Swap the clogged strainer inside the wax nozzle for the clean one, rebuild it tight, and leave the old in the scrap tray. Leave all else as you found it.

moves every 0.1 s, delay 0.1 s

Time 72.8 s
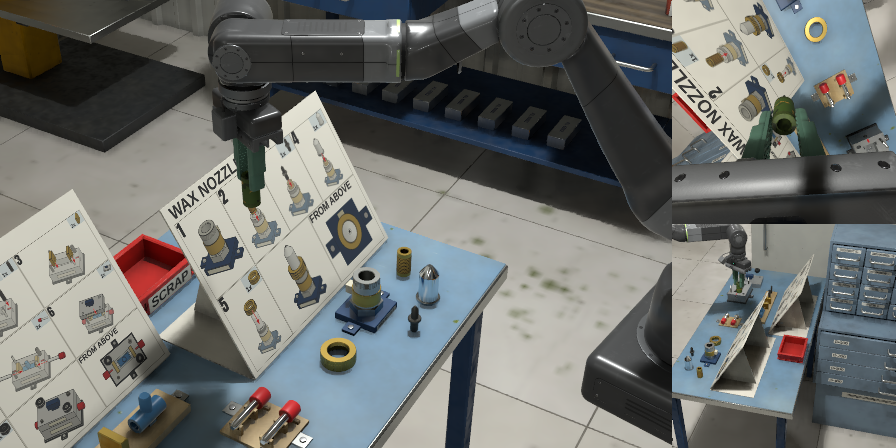C536 R466691545500600500555500417024e556618525

B526563500
B525562500
B525559500
B523556500
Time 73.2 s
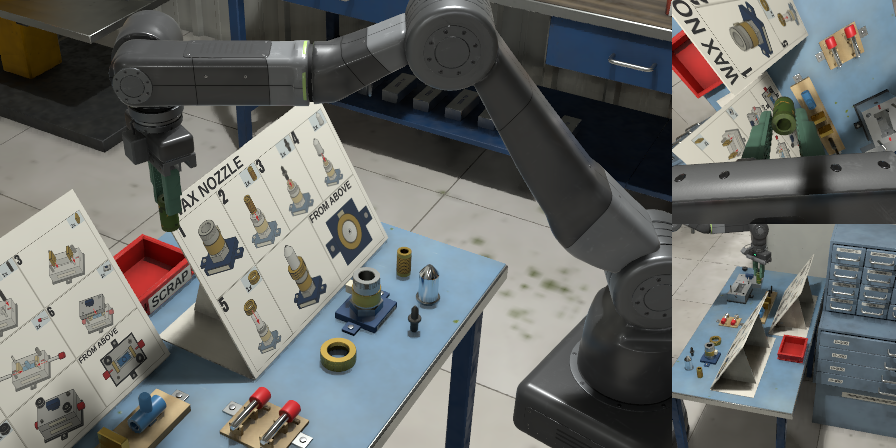C536 R439691531500600500555500417024e529618511

B521551500
B519545500
B516539501
B513533500
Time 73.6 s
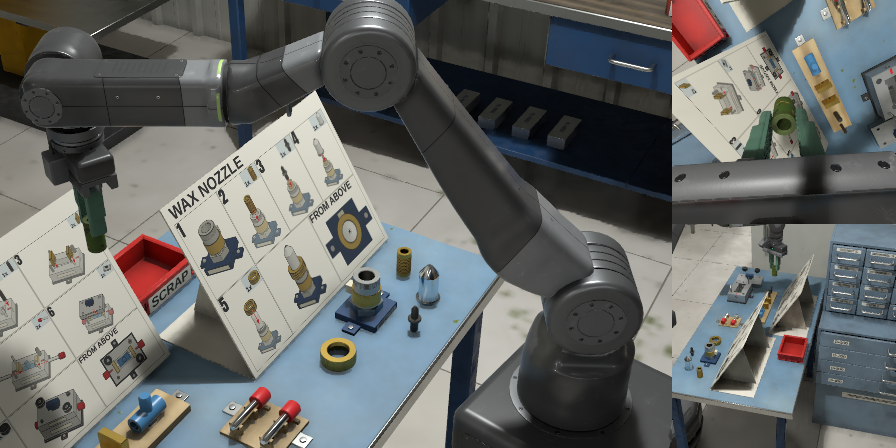C536 R417691520500600500555500417024e507618500

B511525500
B507517500
B504509500
hold
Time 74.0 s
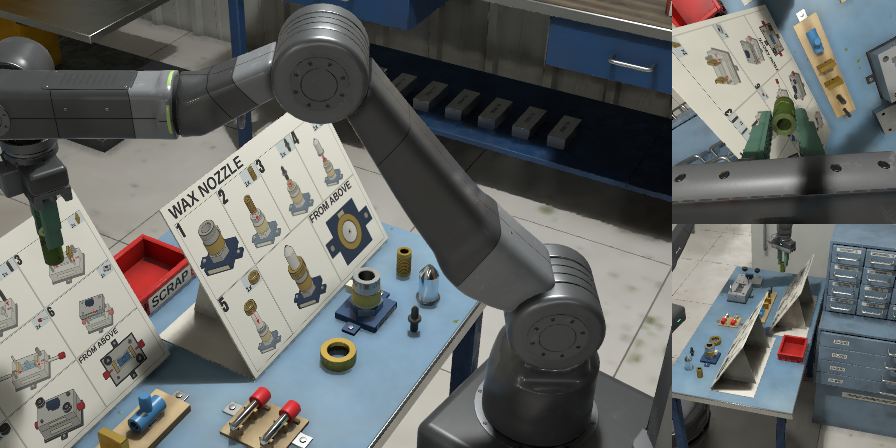C536 R406691514500600500556500417024e496618494

hold
hold
hold
R503499512
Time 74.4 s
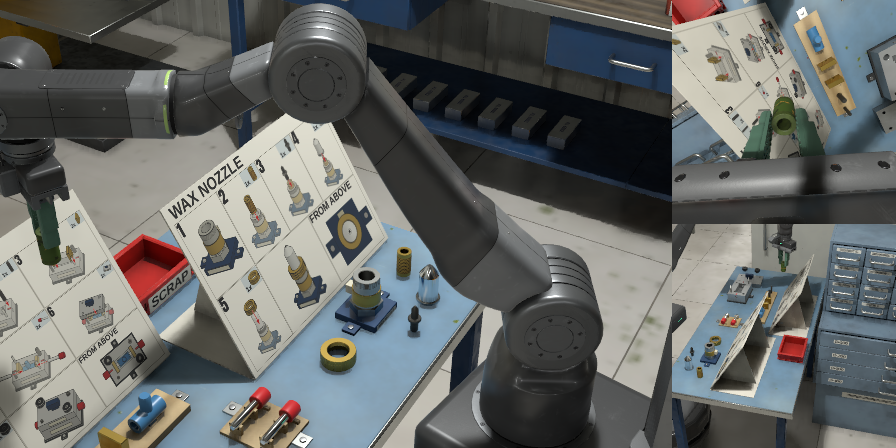C536 R405690514499600500555500417024e495618494

R506499527
R508501541
R509503550
R510505554
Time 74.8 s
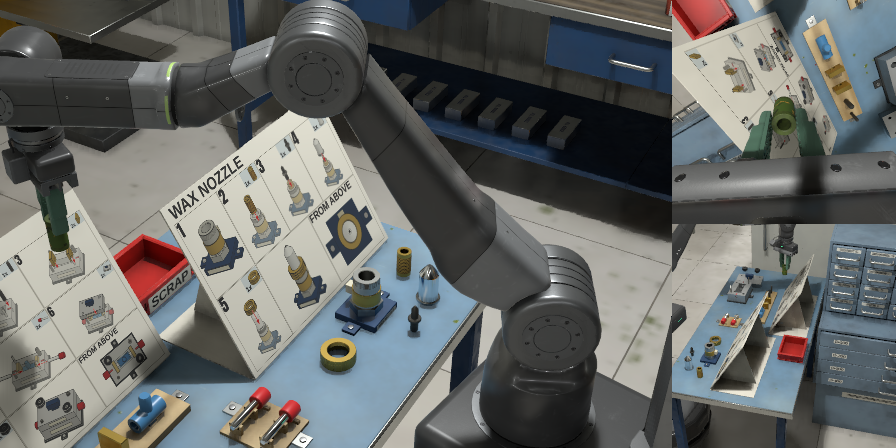C536 R407691525500600500555500417024e495618499

R510506554
R510508554
R510511554
R510514553
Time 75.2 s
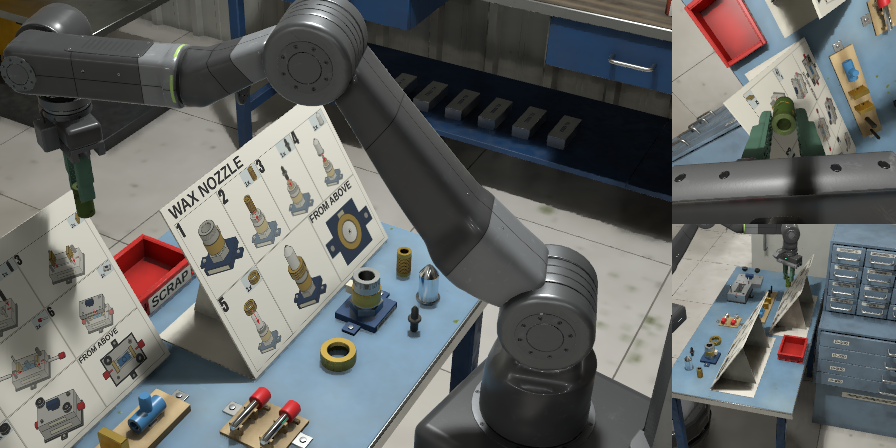C536 R411694548500600500555500417024e494621510

R509517551
R509522549
R509526547
R508532542
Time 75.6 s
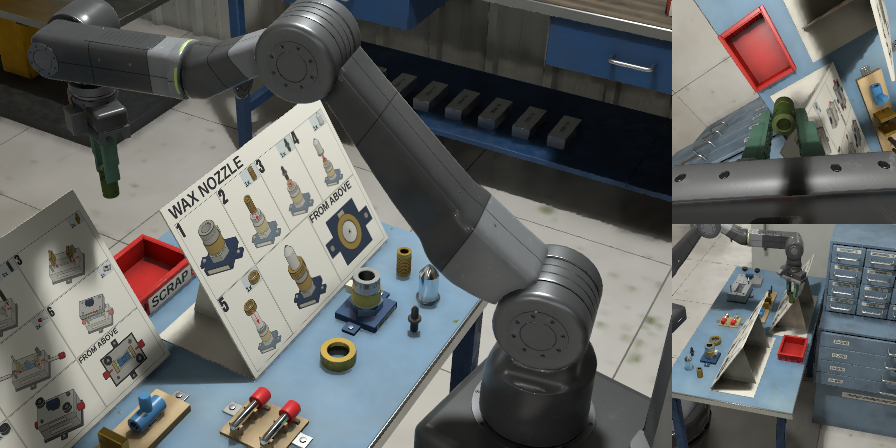C536 R414701568500600500556500417024e492628522

R507538536
R506546526
R504550517
R502552508
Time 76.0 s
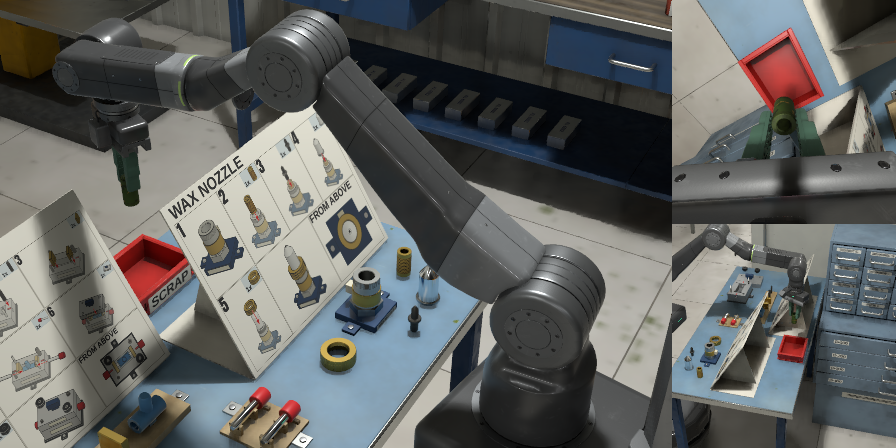C536 R417719587500600500556500417024e488637532

R501551501
R501542499
R501529499500500500500
R501514499
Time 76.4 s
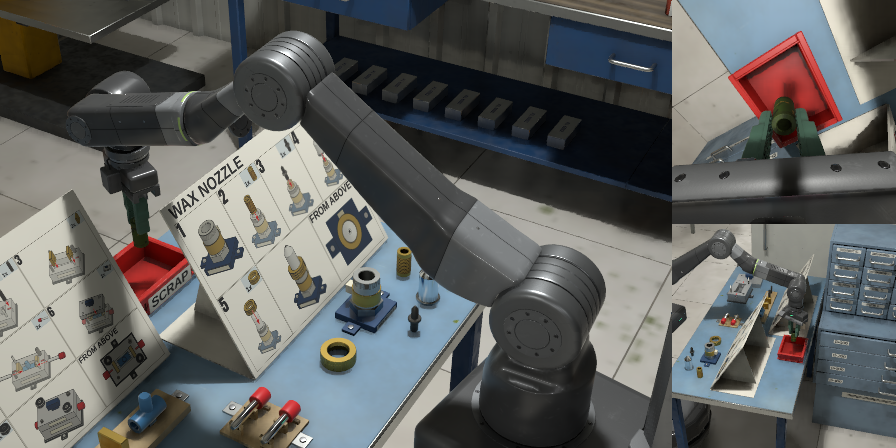C536 R417741589500600500556500417024e484645535

hold
hold
hold
R502506502
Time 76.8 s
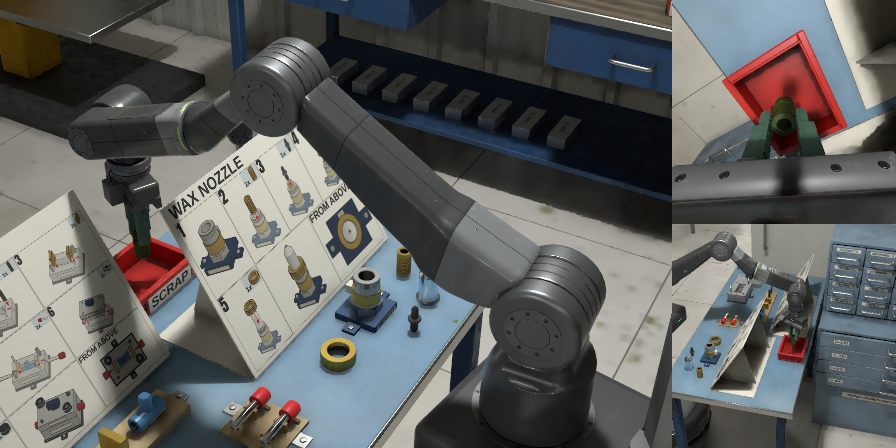C536 R417745589500600500555500417024e483647535

R504514504
R504520504
R503522502
R502522501
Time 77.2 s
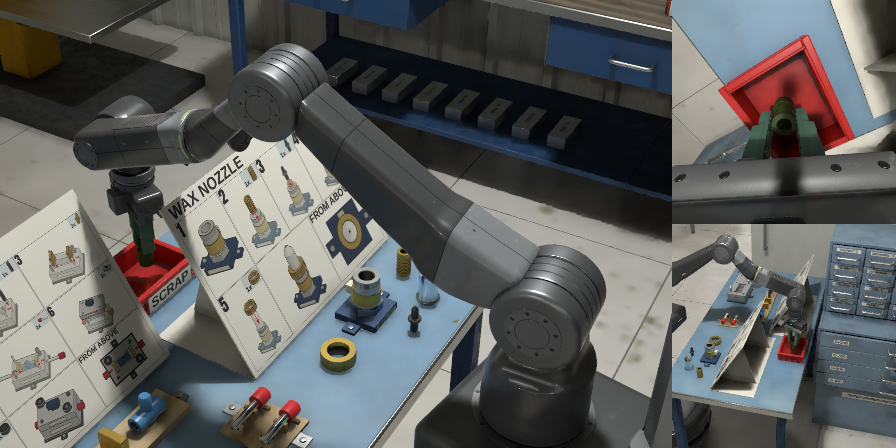C536 R418752590500600500555500417024e482650537

R502520500
R501513500
R501505500500500500519
hold
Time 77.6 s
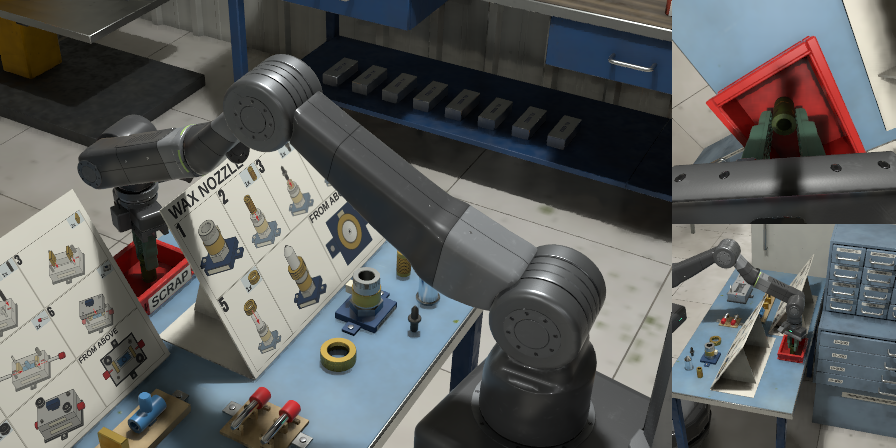C536 R418760590500600500555500417024e480654538

hold
hold
hold
hold
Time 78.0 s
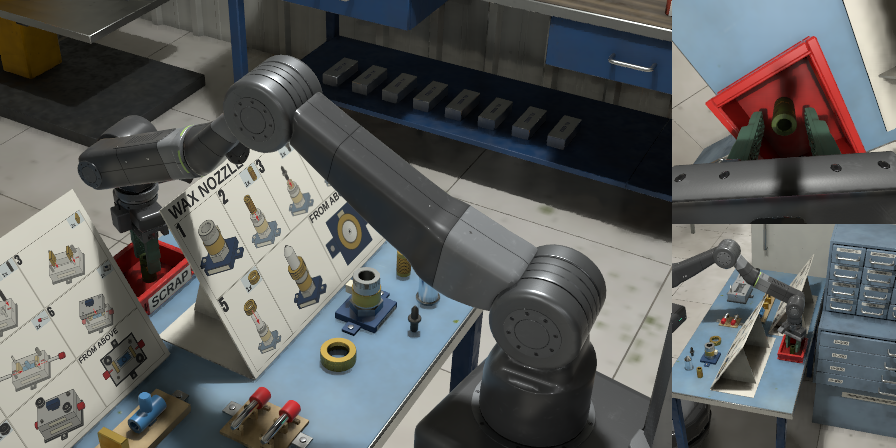C536 R418760591500600500555500417043e480654538

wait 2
R501487500
R501473500
R501458499
R501448499
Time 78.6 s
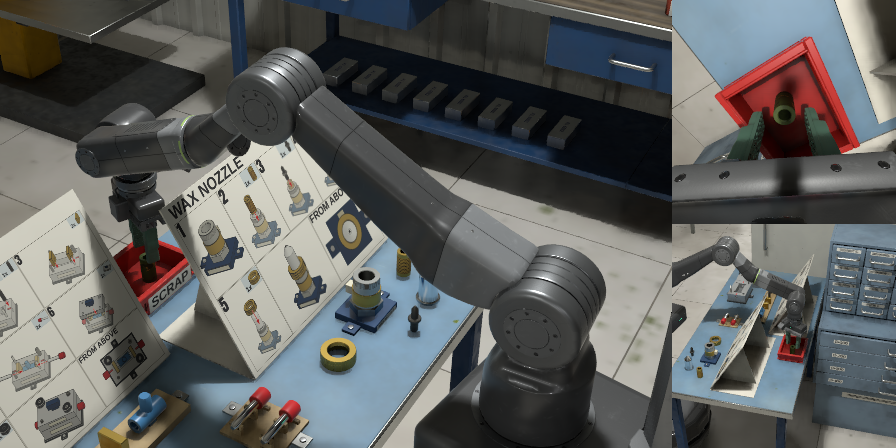C536 R418752591500600500555500417043e481651538

R501444500
R501444500
R502444500
R503444500500500500503
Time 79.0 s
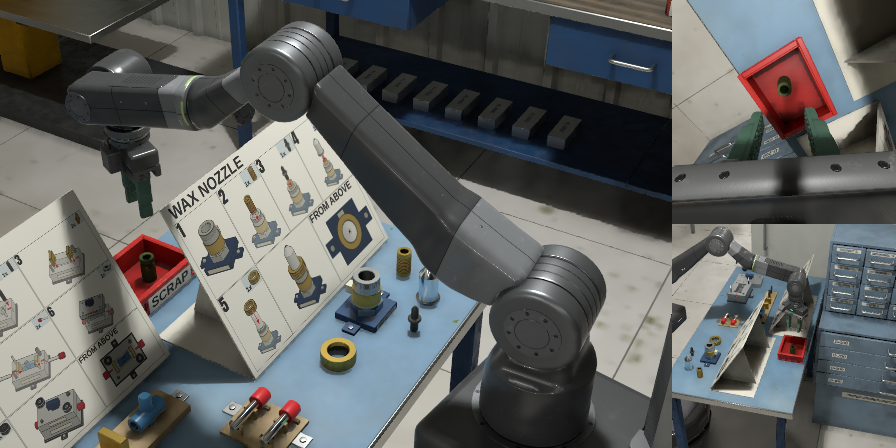C536 R418728590500600500555500417043e486641535

R511446500
R520450500
R532457501
R542465501
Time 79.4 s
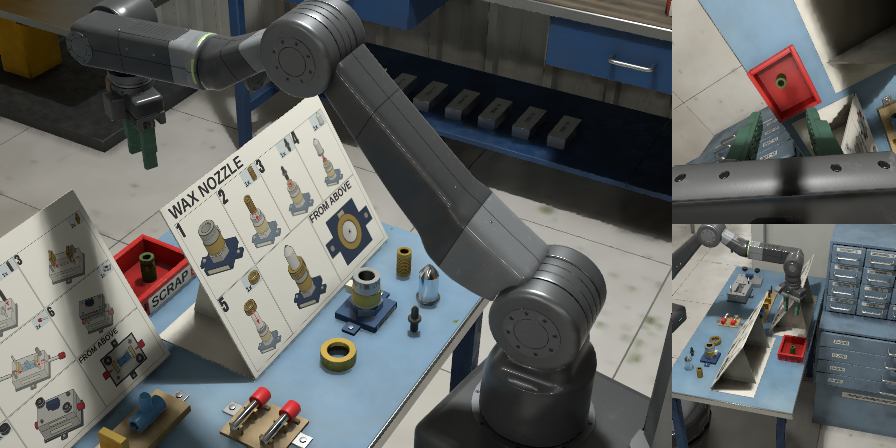C536 R424705591500600500556500417046e493631532

R549474501
R553482502
R555490502
R556495501
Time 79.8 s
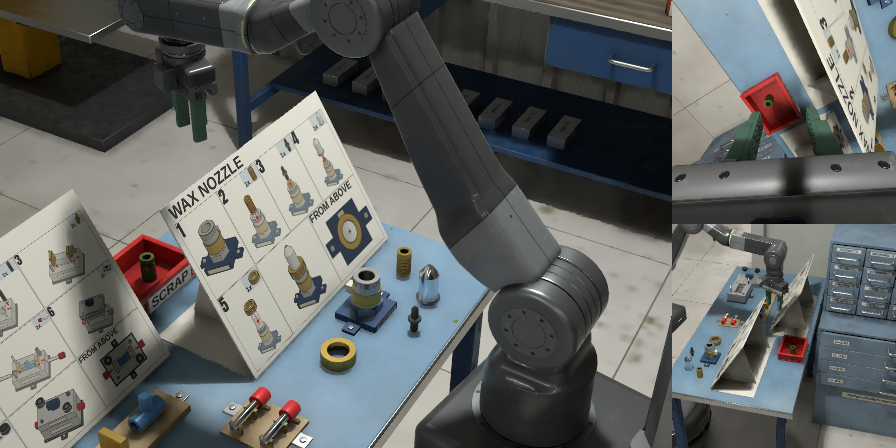C536 R446696591499600500555500417046e509617529

R556499501
R556502502
R556506502
R555508501
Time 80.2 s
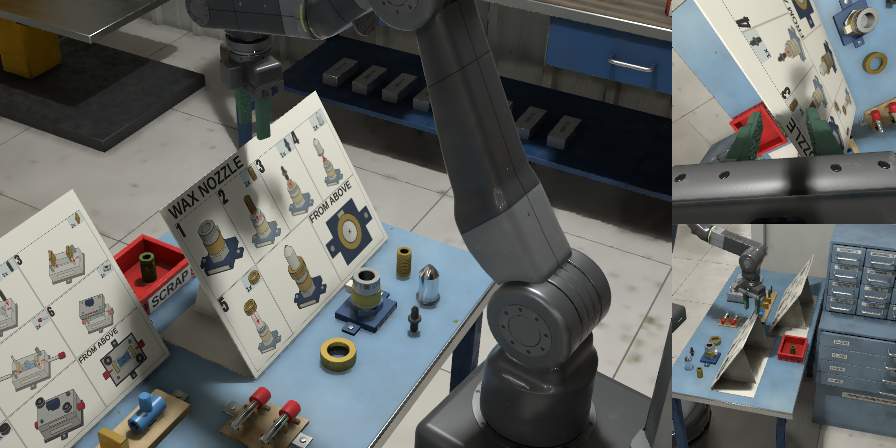C536 R467696592499600500556500417046e524607525

R554511501
R554515501
R553519501
R551521501
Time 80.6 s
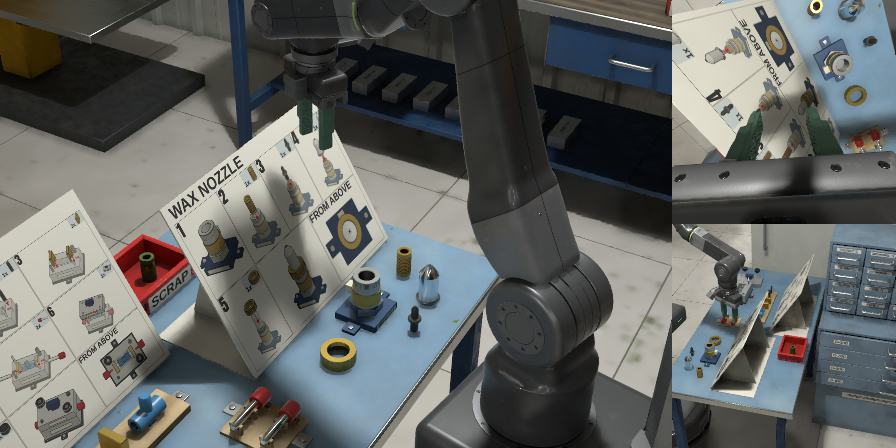C536 R494702593499600500556500417046e536602522

R549525501
R547528501
R543534500
R537539500
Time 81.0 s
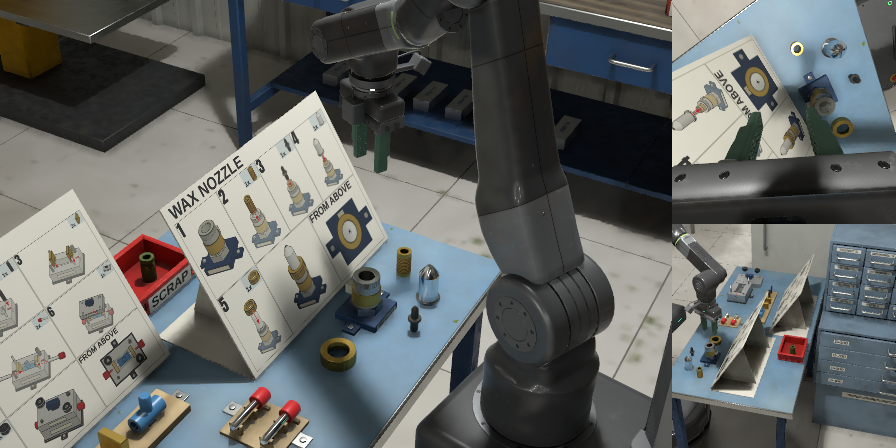C536 R515714594499600500555500417046e542600524

R528544501
R520549500
R510552499
R503551499
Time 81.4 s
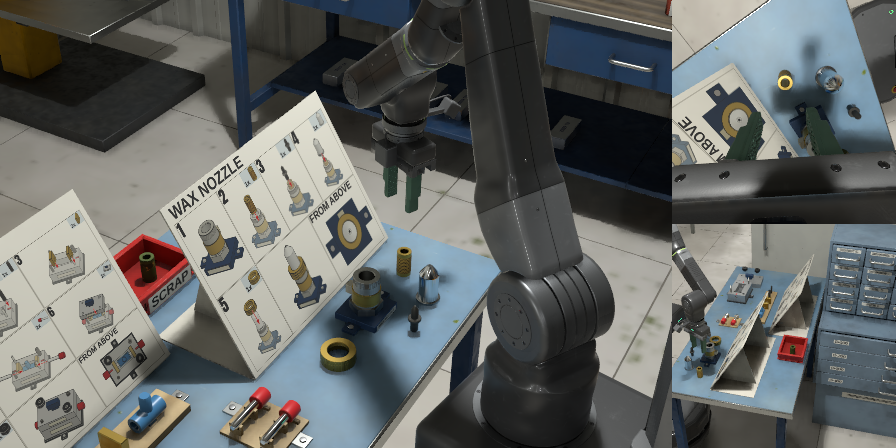C536 R526735594500600500555500417046e541604534

R500542499
R500530499
R500515499
hold
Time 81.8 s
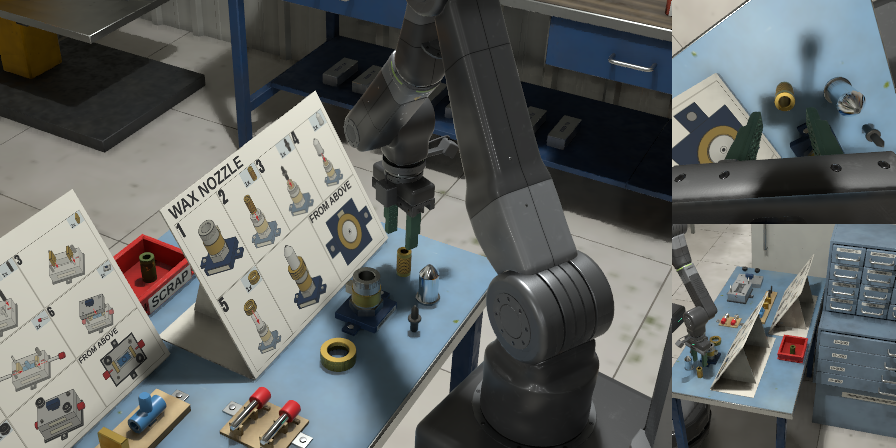C536 R526751594500600500556500417046e534613546

hold
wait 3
R500499498
hold
hold
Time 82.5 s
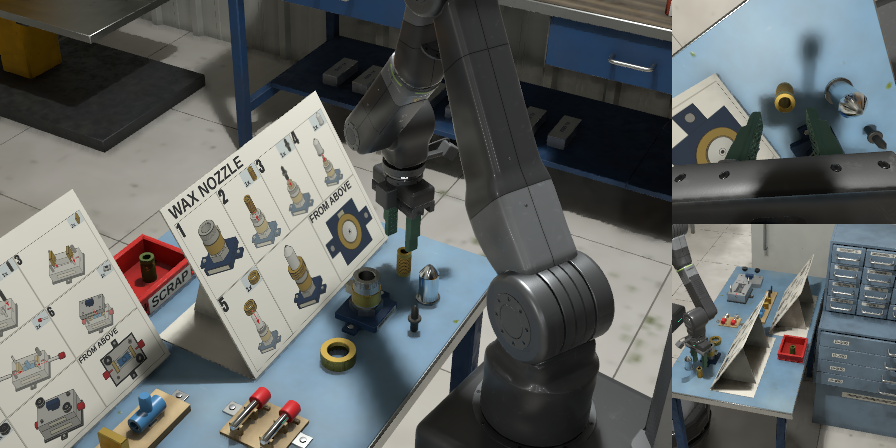C536 R526752594500600500555500417046e534613547

R500500499
hold
hold
R503506501
R506514502
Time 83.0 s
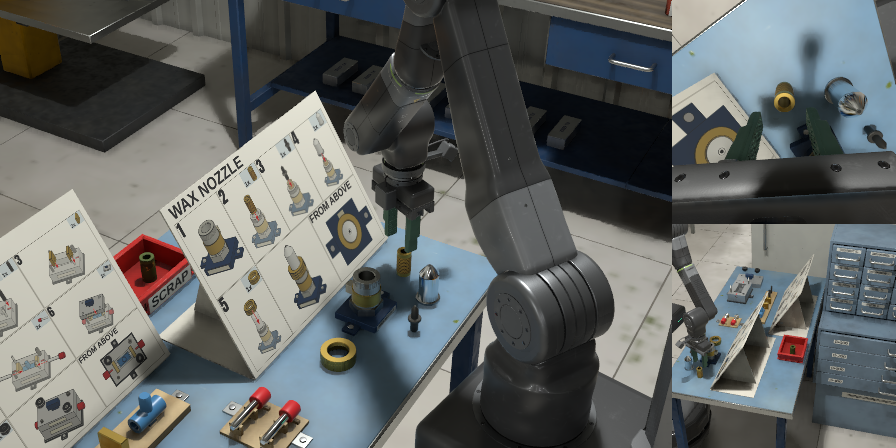C536 R526752594500600500555500417046e534614547

R505519502
R503519500
R501513499
R500506498
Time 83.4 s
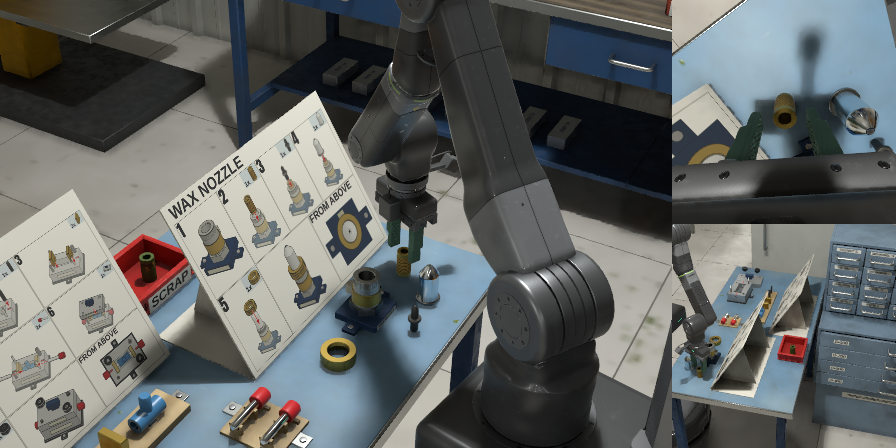C536 R528758595500600500556500417046e532618553

hold
hold
R501499500500500500460
R501499500500500500460
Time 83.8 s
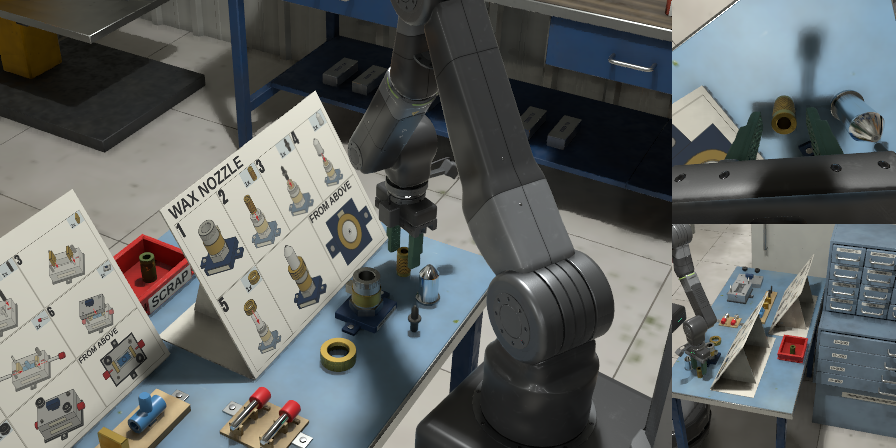C536 R528761594500600500555500417046e531619554

R500499499500500500460
hold
R500499499500500500460
R501500499
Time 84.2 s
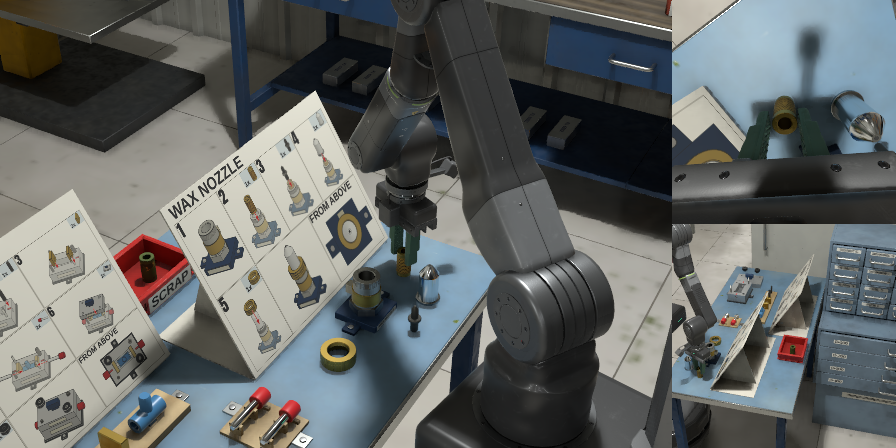C536 R528761595500600500556500417024e531619554

R501498498500501500500
R499489496500505500500
R497478494501510500500
R493472487501515500500
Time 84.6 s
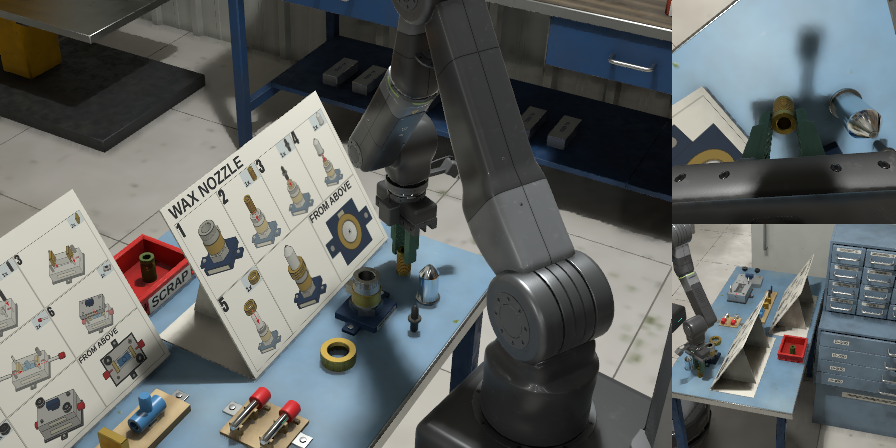C536 R528759594500600499553500415024e532618552

R488470480500517500500
R485471476500518500500
R485473474499518500500
R484475473499518500500
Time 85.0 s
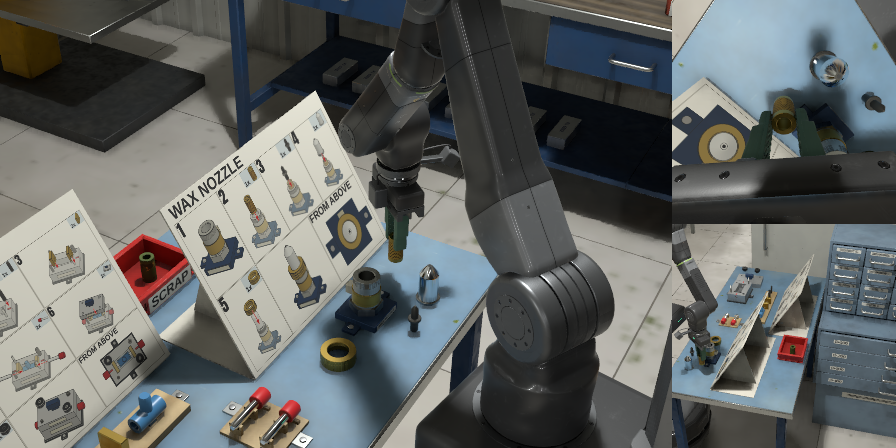C536 R523747587500600501530501405024e534609539

R483477473500518500500
R483480471500518500500
R483484471500518501500
R486494477499515501500
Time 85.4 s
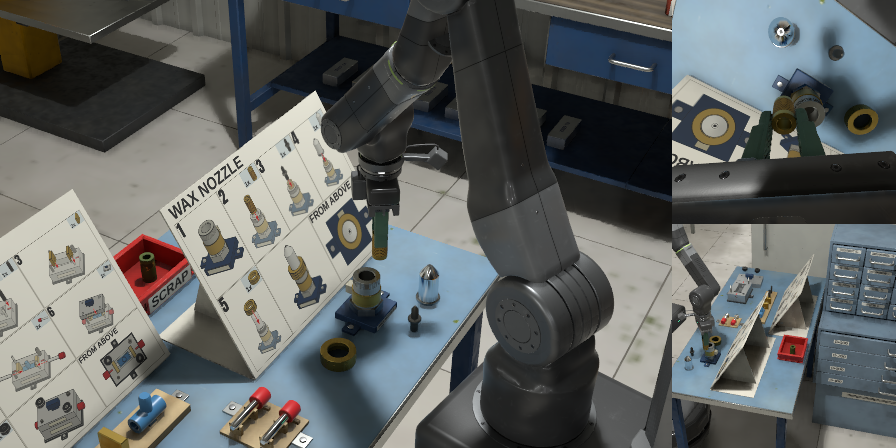C536 R515737575500600501503501400024e536603526

R491502485499510500500
R496504492500505500500
hold
hold
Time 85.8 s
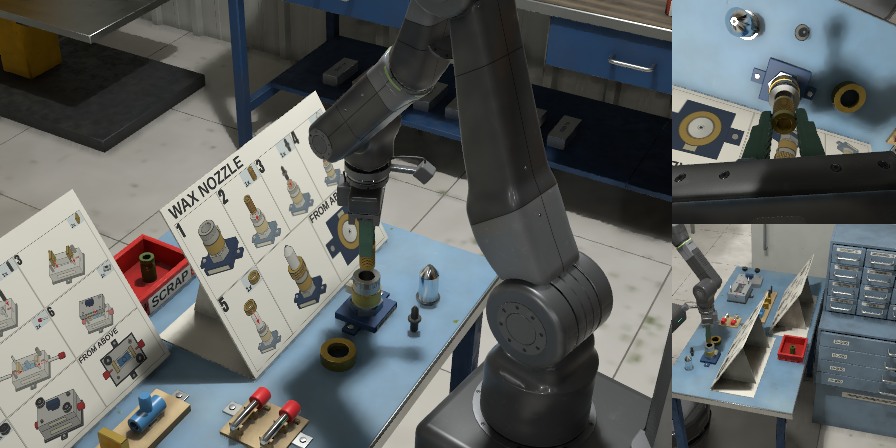C536 R511736568500600500487500401024e535601521

hold
R500500500
R500501500
R500507500
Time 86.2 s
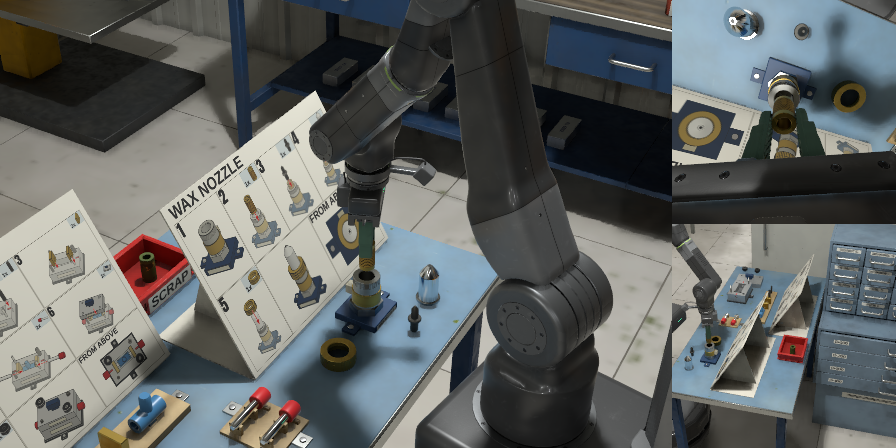C536 R511736568500600500487500401024e535601521

R500513500
R500517500
R500518500
R501518500
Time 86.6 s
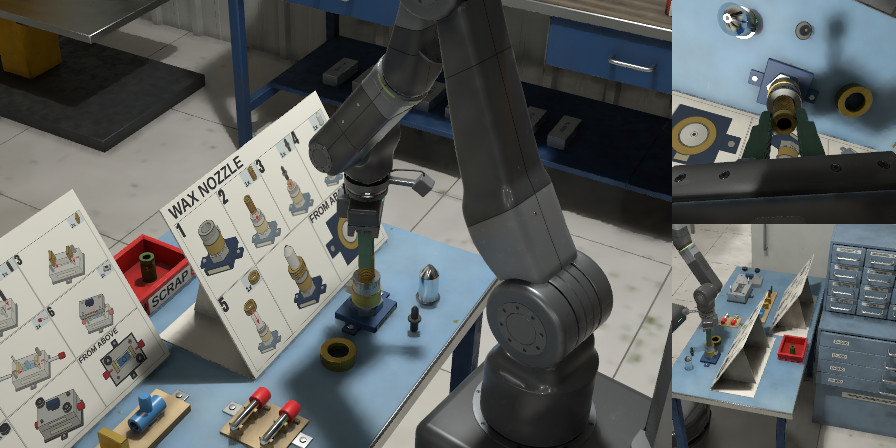C536 R511743568500600500487500401024e531604525

R501517500
R501511500
R500504500500500500519
hold
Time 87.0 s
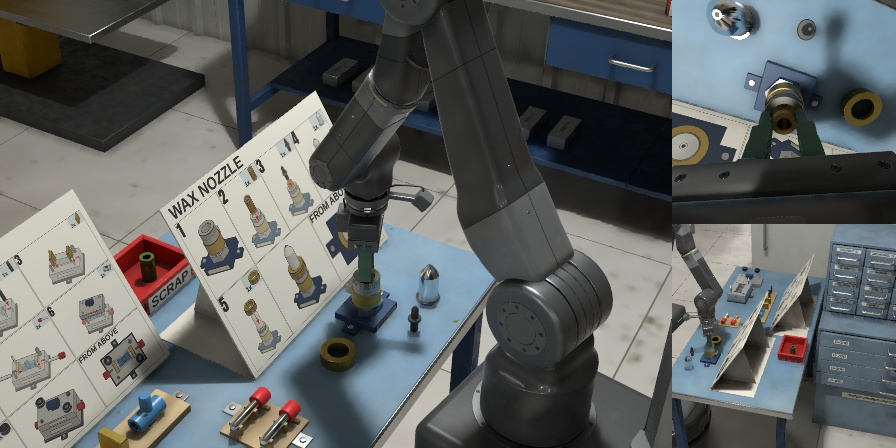C536 R511748568500600500487500401024e527607529

hold
hold
R501500499
hold
hold
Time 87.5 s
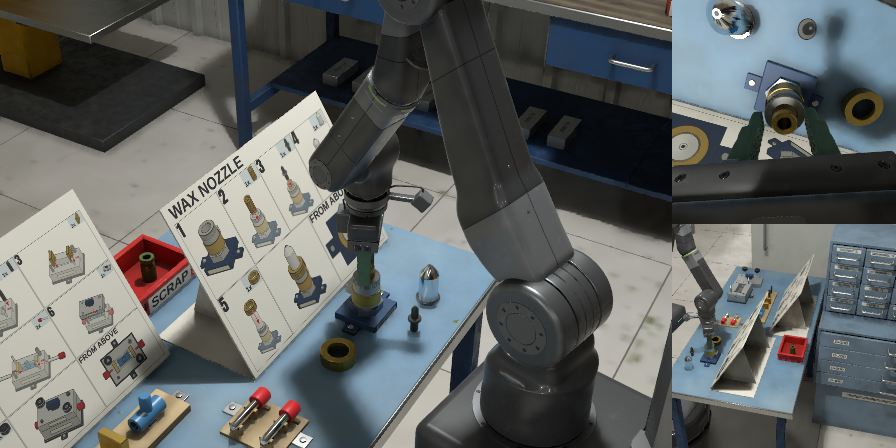C536 R511749568500600500487500401043e526607530

hold
R501488499
R502479498500500500489
R511482493
R522493487
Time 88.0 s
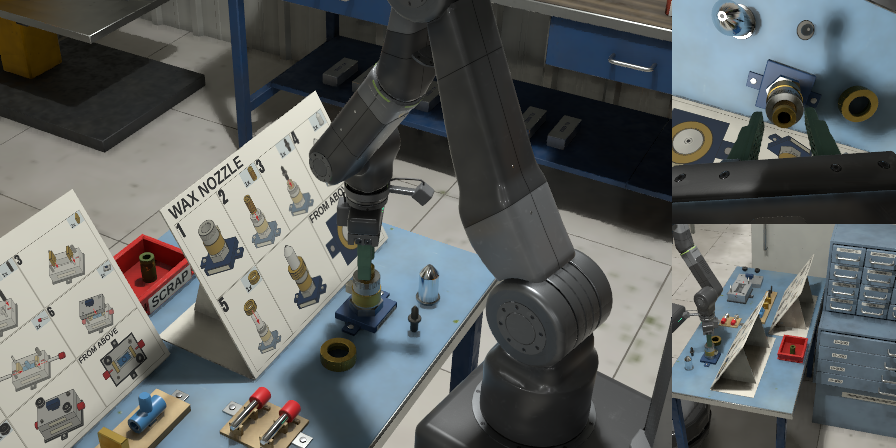C536 R511744568500600500487500401043e530605527

R533506481
R539515478
R534518481
R523516486
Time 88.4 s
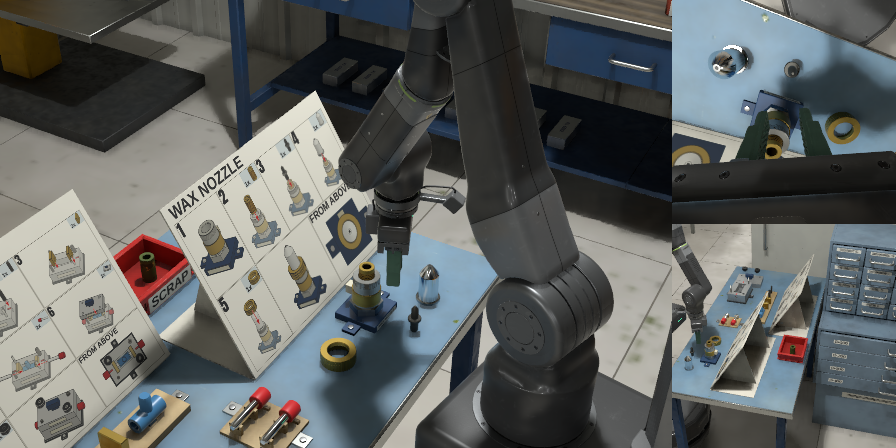C536 R524746561500600500487500401032e535603525

R511510493
hold
R501500499
hold
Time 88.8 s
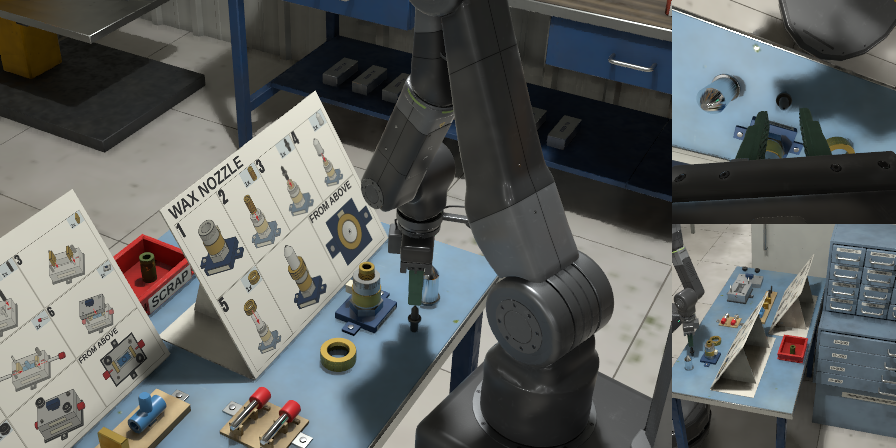C536 R530751557500600500487500401032e533604528

hold
hold
R500500500
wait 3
R500509500
R500518500
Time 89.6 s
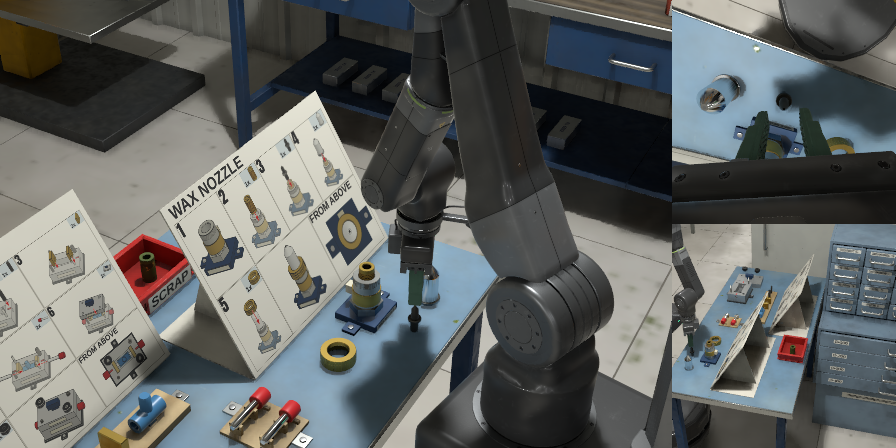C536 R530751557500600500487500401032e533604528

R500523500
R500522500
R500515500
R500507500
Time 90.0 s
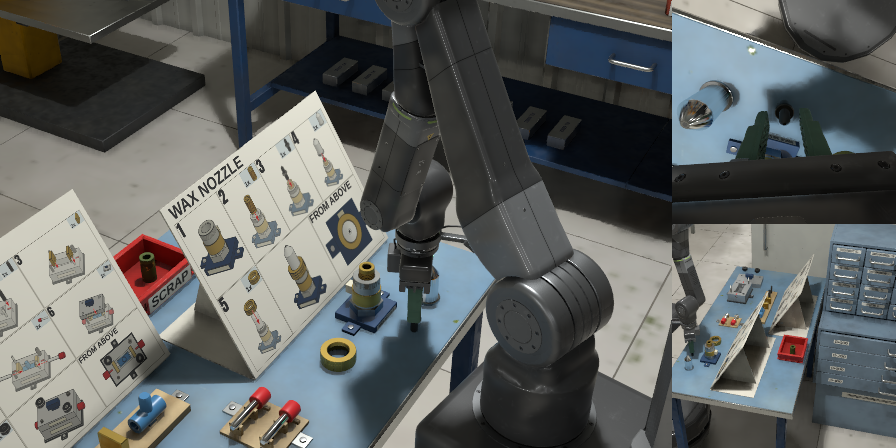C536 R530761557500600500487500401032e526611537

hold
hold
R501499499500500500468
hold
hold
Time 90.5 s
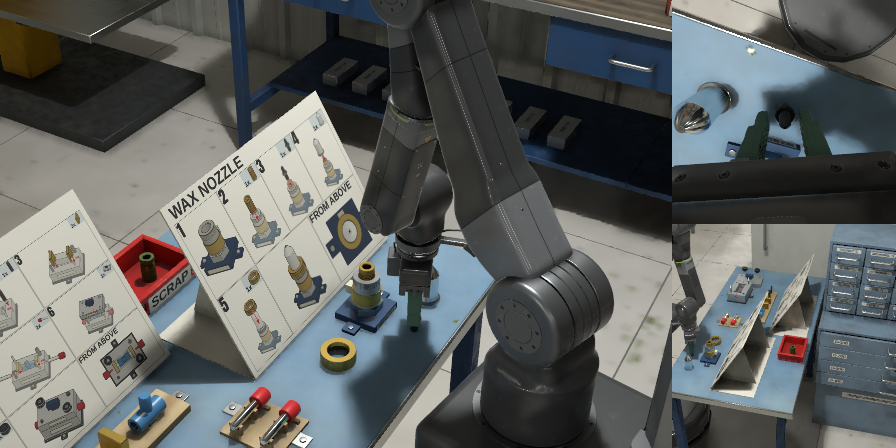C536 R530762557500600500487500401032e524613539

hold
hold
hold
R500498499
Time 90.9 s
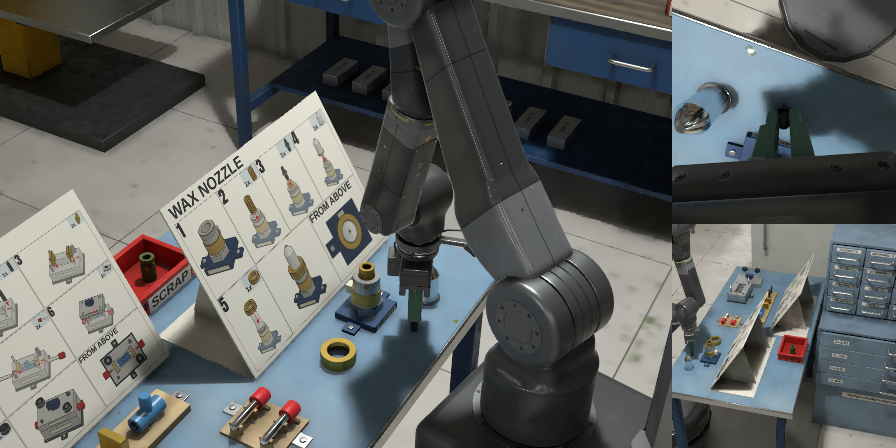C536 R530762557500600500487500401011e525613539

R500490499
R500479500
R496466502
R492457504
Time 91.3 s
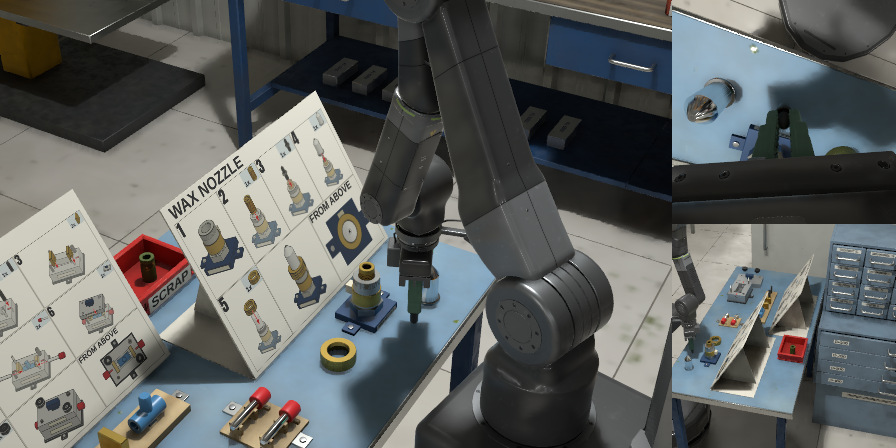C536 R530757557500600500487500401011e528609534

R485456508
R478460512
R471468516
R468476518
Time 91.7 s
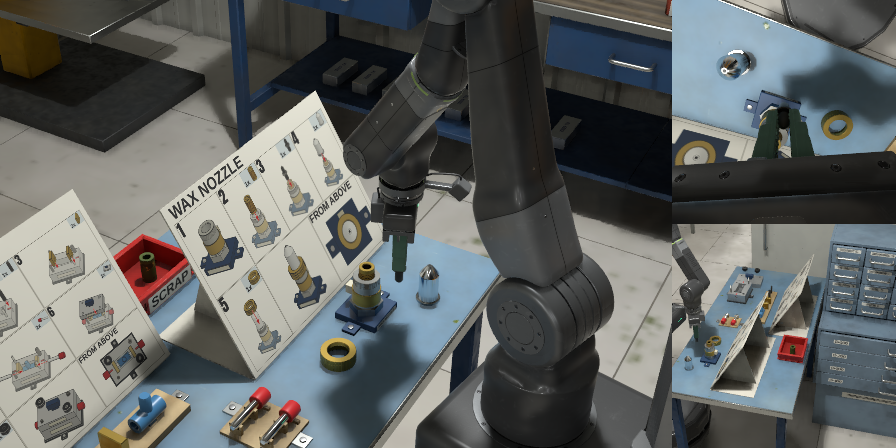C536 R522737562500600500487500401011e540599519

R473487516
R480496511
R490500505
R497500501
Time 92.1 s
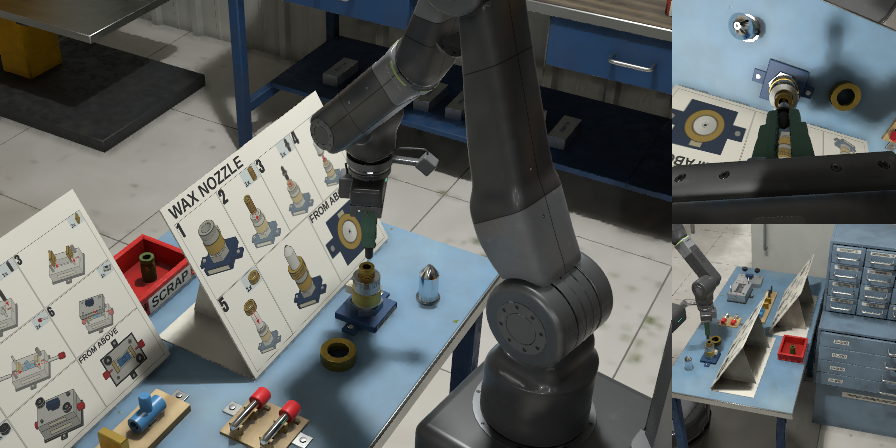C536 R511732568500600500487500401011e538600519

hold
hold
hold
R501506499
R501512499
